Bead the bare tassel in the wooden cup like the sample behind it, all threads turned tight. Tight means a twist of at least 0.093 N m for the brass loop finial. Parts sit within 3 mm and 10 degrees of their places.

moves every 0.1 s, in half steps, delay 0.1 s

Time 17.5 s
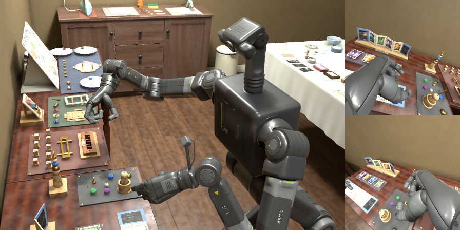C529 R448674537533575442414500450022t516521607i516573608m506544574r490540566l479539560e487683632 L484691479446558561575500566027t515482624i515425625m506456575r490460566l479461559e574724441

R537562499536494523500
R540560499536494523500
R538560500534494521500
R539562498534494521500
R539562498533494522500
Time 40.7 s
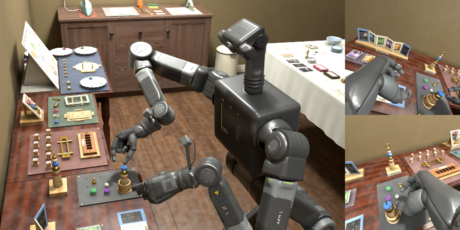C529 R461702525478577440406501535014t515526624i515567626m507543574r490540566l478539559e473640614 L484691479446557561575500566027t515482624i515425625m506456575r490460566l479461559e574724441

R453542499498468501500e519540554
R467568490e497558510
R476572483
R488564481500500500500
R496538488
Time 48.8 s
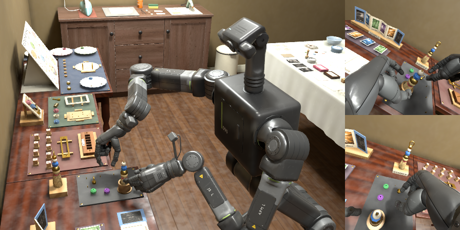C529 R450705524501595470400500496014t515527624i515567626m507545572r490541565l478540557e474663618 L473709511430550551559500581027t515482624i515424625m506456575r490460566l479461559e569732464

R456528496532484505500m500499501r500500501l500499501
R461528495531486507500r500500501
R473528495521492504500
R487526493512496503500m500500501
R496518495l501500500
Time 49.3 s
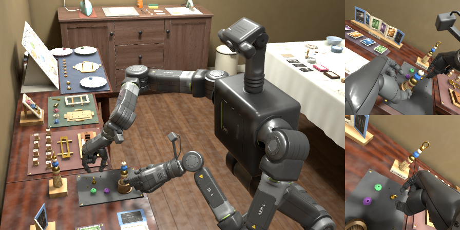C529 R438714524501600498402500483013t515527624i515567626m507544574r490540566l478539560e470662609 L473709511430550551559500581027t515482624i515424625m506456575r490460566l479461559e569732464

hold
hold
hold
hold
R502510496 L494500505
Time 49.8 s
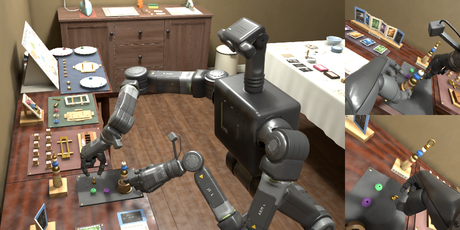C529 R438716524500600500402500482013t515527624i515567626m507544574r490540566l479539560e470663608 L473709511430550551559500581027t515482624i515424625m506456575r490460566l479461559e569732464

R502522493 L486504511
R503526495 L481506515
R503518498 L481504515
R502510499 L483504514
R502502499 L486502511
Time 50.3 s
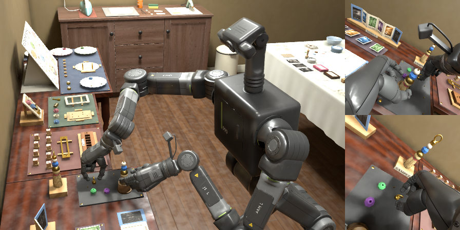C529 R438721523500600500402500482013t515527624i515567626m507544574r490540566l479539560e470665607 L469710514430550551559499581027t515482624i515424625m506456575r490460566l479461559e566732466

L492502506
hold
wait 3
Rt500503500i500496500 Lt500497500i500502500
Rt500505500i500494500 Lt500495500i500504500
Ri500494500 Lt500495500
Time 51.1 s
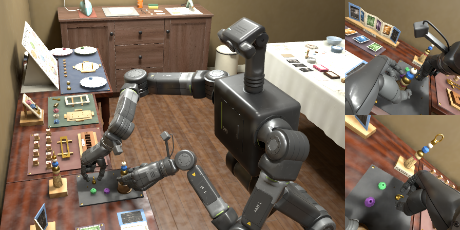C529 R438722523500600500402500482012t515528624i515566626m507544574r490540566l479539560e470665606 L467711515430550551559500581026t515482624i515425625m506456575r490460566l479461559e565732468

Rt500504500i500494500 Lt500496500i500504500
Rt500504500i501494500 Lt500496500i500504500
Rt500504500i501494500
Rt500504500i501493500 Lt500496500i500504500
Rt500504500i501494499 Lt500496500i500504500
